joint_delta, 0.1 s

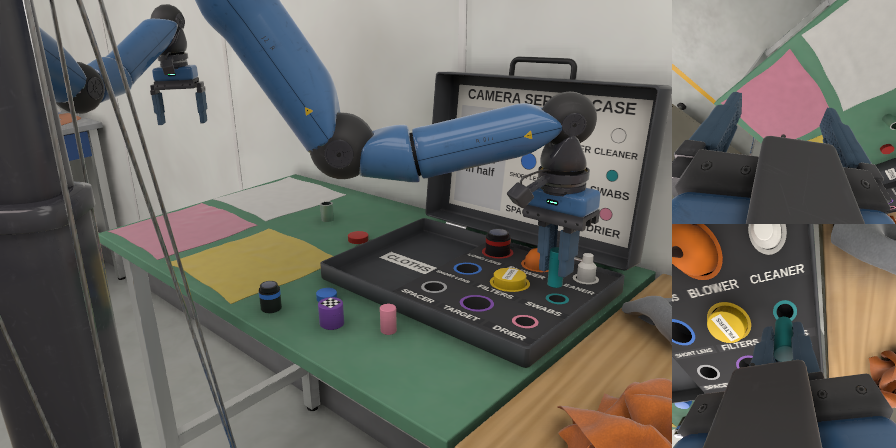R joints 91 24 78 0 -102 -48, 68 -716 89, 0 0 -100, -69 -72 0, 21. L joints -18 42 74 0 -115 18, 623 38 231, 0 0 -100, 0 -100 0, 94. Torso joints 736. Base. Camera -799 -476 498, 93 10 -36, 9 -99 -6

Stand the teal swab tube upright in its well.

R499502493500505501479 B500500500
